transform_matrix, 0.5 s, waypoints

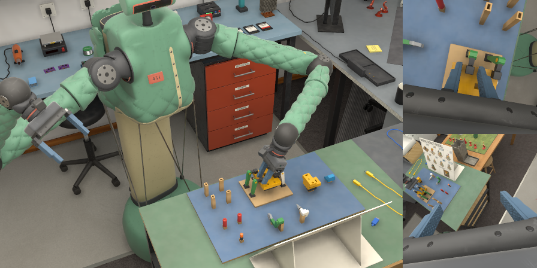R 576 -551 550, 63 38 -67, 47 -88 -6, 110. L 683 87 101, -10 -42 -90, -97 23 -1, 30. Base. Camera 1599 -786 1395, -64 42 -65, 58 81 -4
right matrix: 0.612 0.473 0.634 0.576 0.282 -0.879 0.384 -0.551 0.739 -0.056 -0.671 0.550; gripper: 0.110
left matrix: -0.214 -0.972 -0.097 0.683 -0.877 0.235 -0.420 0.087 0.431 -0.005 -0.902 0.101; gripper: 0.030
base: 0.000 0.000 0.000

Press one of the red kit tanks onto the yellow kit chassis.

right matrix: 0.612 0.473 0.633 0.576 0.283 -0.879 0.384 -0.550 0.738 -0.056 -0.672 0.550
left matrix: -0.099 -0.994 -0.046 0.697 -0.895 0.109 -0.431 0.048 0.434 -0.002 -0.901 0.130
base: 0.000 0.000 -0.001
